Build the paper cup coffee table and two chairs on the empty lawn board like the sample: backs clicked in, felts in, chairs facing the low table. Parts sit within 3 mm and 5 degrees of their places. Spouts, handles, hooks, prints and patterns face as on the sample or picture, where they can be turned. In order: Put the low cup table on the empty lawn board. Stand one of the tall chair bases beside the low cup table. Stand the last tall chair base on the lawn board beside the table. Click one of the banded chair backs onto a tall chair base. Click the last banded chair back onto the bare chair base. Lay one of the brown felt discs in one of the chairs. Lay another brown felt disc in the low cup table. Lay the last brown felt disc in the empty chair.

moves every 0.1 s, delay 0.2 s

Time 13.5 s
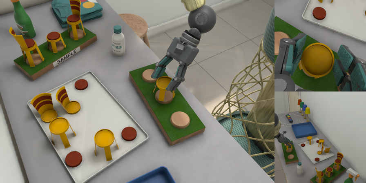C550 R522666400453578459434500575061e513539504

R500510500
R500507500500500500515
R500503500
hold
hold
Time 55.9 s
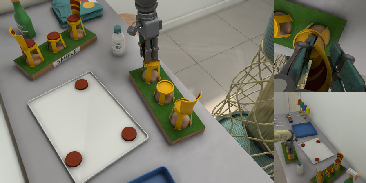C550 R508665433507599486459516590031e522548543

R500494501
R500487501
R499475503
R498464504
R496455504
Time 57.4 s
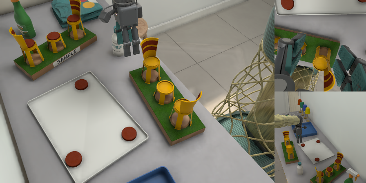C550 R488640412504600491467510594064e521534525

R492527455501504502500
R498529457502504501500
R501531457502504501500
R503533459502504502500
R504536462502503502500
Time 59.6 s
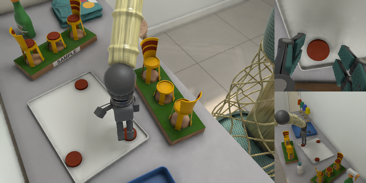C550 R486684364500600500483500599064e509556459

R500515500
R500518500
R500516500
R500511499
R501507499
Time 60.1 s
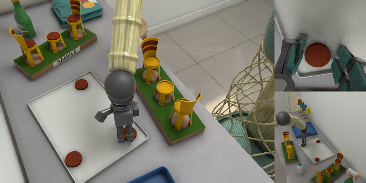C550 R486691365500600500484500599057e508560458

R501505500
hold
hold
R500500500500500500495
hold
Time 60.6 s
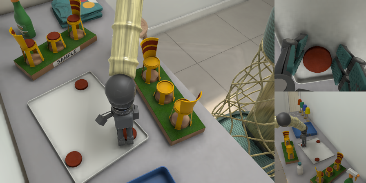C550 R486694364500600500484500599057e507563457

hold
hold
R500499500
R500496500
R501490499
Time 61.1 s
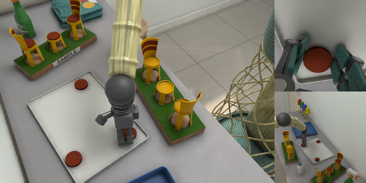C550 R486694364500600500484500599053e507563457

R501483499
R500478500
R500481500
R500487500
R500494500
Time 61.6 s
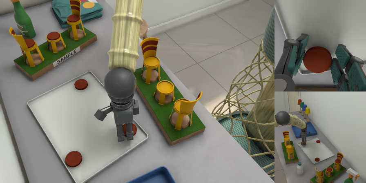C550 R486686364500600500484500599053e508559458

hold
hold
hold
R500498500500500500512
R500497500
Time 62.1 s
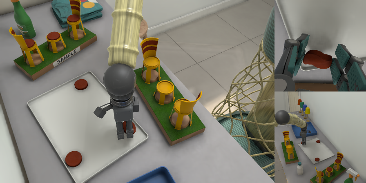C550 R486684364500600500484500599052e508557459

hold
hold
hold
hold
hold
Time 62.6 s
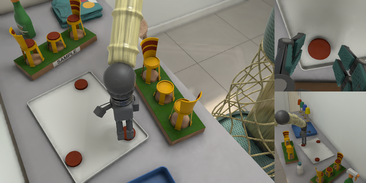C550 R486683364500600500484500599064e509556460

hold
hold
R499504500500500500493
R499509500
R498516501
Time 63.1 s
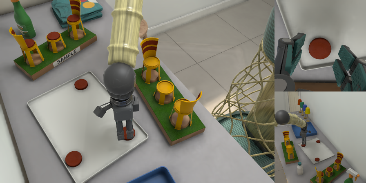C550 R486683364500600500484500599064e508556460

R497520502
R498517501
R500512500
R500507500
R500505500
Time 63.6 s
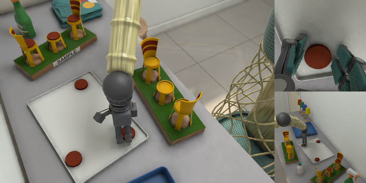C550 R485692365500600500484500599057e507562458

R500503500
hold
hold
R501499500500500500495
hold
hold
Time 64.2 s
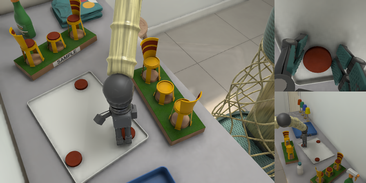C550 R485694365500600500484500599057e507563457

hold
R500498499
R500494500
R500487500
R500479500
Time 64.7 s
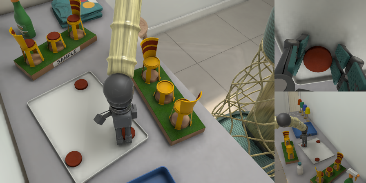C550 R485694365500600500484500599053e507563458

R501478500
R501484500
R500491500
hold
hold
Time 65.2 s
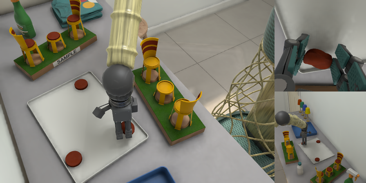C550 R485685365500600500484500599052e508558460

hold
hold
R500498499500500500512
R500497499
hold
hold
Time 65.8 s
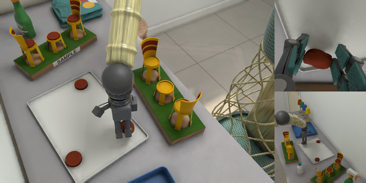C550 R485684365500600500484500599053e508557460

hold
hold
hold
hold
R500504500500500500493
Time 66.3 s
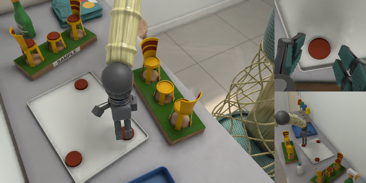C550 R485683365500600500484500599064e508557460

R499509501
R498516501
R498520500
R499518500
R500512500
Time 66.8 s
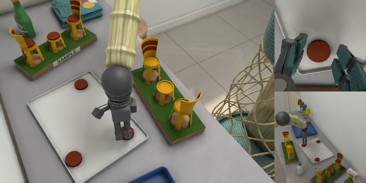C550 R484687365500600500484500599057e507559460

R500507500500500501500
R500505500
R500503500
hold
R501500500500500500495
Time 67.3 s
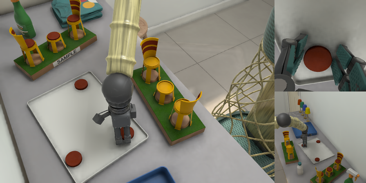C550 R484693365500600500484500599057e507563458

hold
hold
hold
R500499500
R500495500
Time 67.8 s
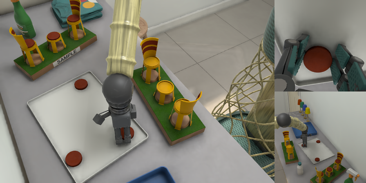C550 R484694365500600500484500599053e507563458

R500490500
R500483500
R500478500
R500481500
R501488500
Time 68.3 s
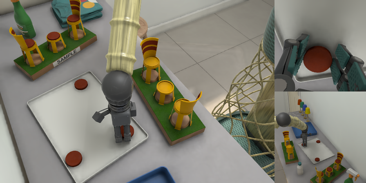C550 R484690365500600500484500599053e507561459

R501494499
hold
hold
hold
R504496502500503500500
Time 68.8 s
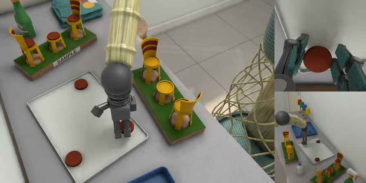C550 R484684365500600500484500599053e508558460

R508492505500508500500
R516485510500516500500e508476503
R525479514501523500500
R531473517501529500500
R535471520500532500500
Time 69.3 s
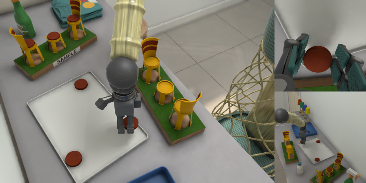C550 R489679368500600500502500600053e510552462

R538471522500534500500
R539473523501535500500
R540474522501535499500
R539476522501534499500
R536479521501530499500
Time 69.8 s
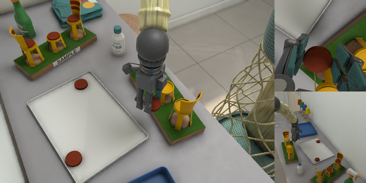C550 R509665379499600499559501580053e522527465

R531483518501526500500
R522489512501519500500
R514494507501511499500
R506498503500505499500
R501499502
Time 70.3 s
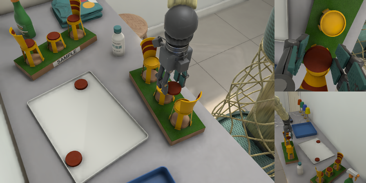C550 R525656388499600500590501545053e538507465

hold
hold
R501500499
hold
hold
